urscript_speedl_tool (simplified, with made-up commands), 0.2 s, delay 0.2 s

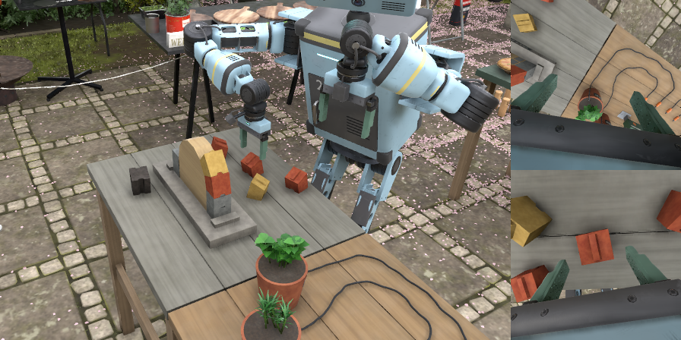R 21 842 1405, 0 100 1, -66 0 75, 86. L 231 552 1054, 0 100 0, 75 0 -66, 110. Base. Camera 1771, 2 55 84, 100 -3 0

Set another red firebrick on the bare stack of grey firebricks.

right: speedl(in_tool([0.000, -0.002, 0.154, -0.04, 0.05, 0.00]), a=5)
right: rq_move(56)
left: speedl(in_tool([0.000, 0.000, 0.000, 0.00, 0.00, 0.00]), a=5)
left: rq_move(0)
set_base([0.000, 0.000, 0.00])
